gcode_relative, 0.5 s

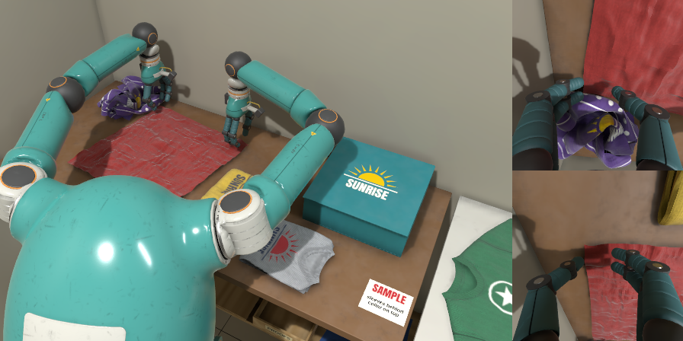R 564 -137 46, -1 1 -100, -91 41 1, 39, tips 0 -29 146, 12 28 146, -12 27 147. L 699 154 47, 4 -2 -100, -95 30 -5, 40, tips 0 29 146, 12 -28 146, -12 -28 146. Base. Camera -488 -357 897, 73 12 -68, 16 -99 0

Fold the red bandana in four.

T1 G91 G1 X-6.6 Y5.2 Z-15.5 A-0.1 B-0.1 C-0.6 S39.4
T2 G91 G1 X-1.3 Y3.4 Z-17.6 A0.0 B1.0 C0.8 S40.8
